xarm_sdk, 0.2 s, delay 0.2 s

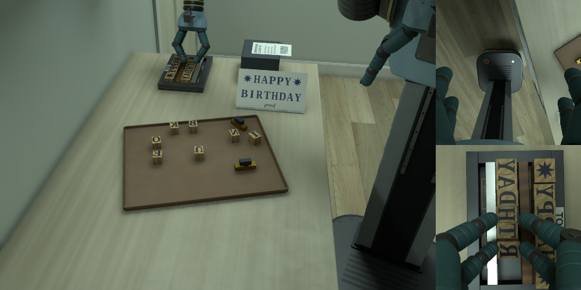R 18 -692 49, 40 14 -91, 34 -94 1, 20, tips 19 -18 131, 19 18 131, -19 19 131, -19 -19 131. L 404 -80 326, 0 0 -100, 0 -100 0, 112, tips 19 66 131, 19 -66 131, -19 -66 131, -19 66 131. Base. Camera 1010 -82 629, -70 -37 -61, -47 88 1
right.set_servo_cartesian([18.3, -692.3, 49.5, 179.6, -25.0, 19.9])
right.set_gripper_position(154)
right.move_thumb(18.7, -18.2, 131.2)
right.move_index(18.6, 18.3, 131.1)
right.move_middle(-18.6, 18.9, 131.4)
right.move_ring(-18.6, -18.7, 131.1)
left.set_servo_cartesian([403.8, -80.2, 326.4, -179.9, 0.1, 0.0])
left.set_gripper_position(850)
left.move_thumb(18.6, 66.1, 131.0)
left.move_index(18.6, -66.1, 131.0)
left.move_middle(-18.6, -66.1, 131.0)
left.move_ring(-18.6, 66.1, 131.0)
base.move(0.0, 0.0, 0.0)

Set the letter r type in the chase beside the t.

right.set_servo_cartesian([19.5, -690.7, 46.6, 179.6, -24.9, 19.9])
right.move_thumb(18.7, -18.0, 131.4)
right.move_index(18.6, 18.7, 130.8)
right.move_middle(-18.6, 8.9, 127.4)
right.move_ring(-18.6, -9.1, 127.7)
left.set_servo_cartesian([403.7, -79.8, 326.4, -179.9, 0.0, 0.0])
base.move(0.1, 0.1, 0.0)
